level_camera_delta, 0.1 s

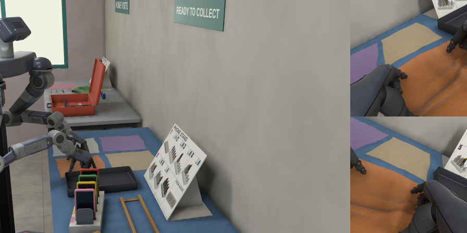R -426 802 1777, -6 96 27, 96 -1 28, 72, tips 15 -12 123, 15 106 123, 7 43 74, -10 40 66, -21 39 60. L -476 802 1921, 8 96 -26, -96 1 -27, 70, tips 15 12 123, 15 -101 125, 6 -44 74, -10 -40 66, -21 -39 60. Base. Camera 820, 1 28 96, 100 -4 0

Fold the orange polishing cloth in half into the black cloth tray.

R500504500500500500499t499500500i500500500m500500500r500500500l500500500 L501504500500500500499t500499500i500496498m500500500r500500500l500500500 B500500500
